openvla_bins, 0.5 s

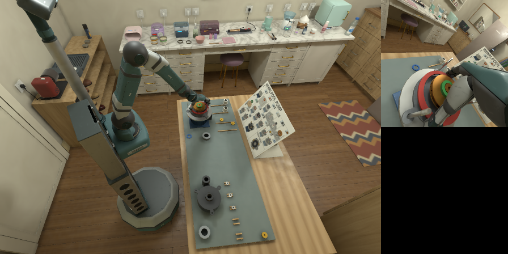R 58 -132 1254, 2 62 79, 86 -41 30, 96, tips 15 -20 119, 21 112 121, 4 113 123. Base. Camera 1921, 0 -63 -78

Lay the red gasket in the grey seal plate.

128 131 132 128 128 128 255 128 128 128 128 128 128 128 128 128 128 128 128
